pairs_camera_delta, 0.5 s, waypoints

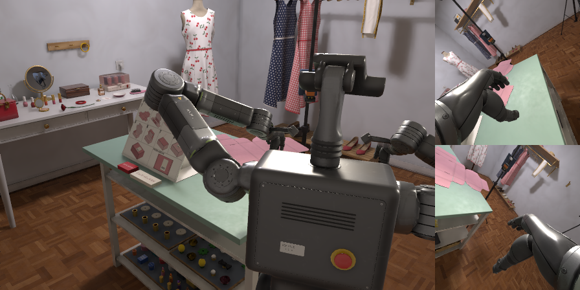R 533 72 1194, 5 80 60, 18 -59 78, 96, tips 15 -12 123, 21 106 124, 4 106 125, -13 107 122, -28 104 102. L 209 32 1297, 12 81 58, -43 57 -70, 67, tips 15 -6 125, 21 -88 125, 4 -88 125, -12 -88 122, -28 -90 109. Base. Camera 1516, 0 -93 -37

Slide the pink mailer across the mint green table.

R: position x=+0 y=+0 z=+1 rotation rx=+0.0 ry=+0.0 rz=-0.1 thumb thumb_x=+0 thumb_y=+0 thumb_z=+0 index index_x=+0 index_y=+0 index_z=+0 ring ring_x=+0 ring_y=+0 ring_z=+0 little little_x=+0 little_y=+0 little_z=+0 | L: position x=+0 y=+0 z=+1 rotation rx=+0.0 ry=+0.0 rz=-0.1 thumb thumb_x=+0 thumb_y=+0 thumb_z=+0 index index_x=+0 index_y=+0 index_z=+0 middle middle_x=+0 middle_y=+0 middle_z=+0 ring ring_x=+0 ring_y=+0 ring_z=+0 little little_x=+0 little_y=+0 little_z=+0 | base forward=+115 left=-83 turn_left=+15.1
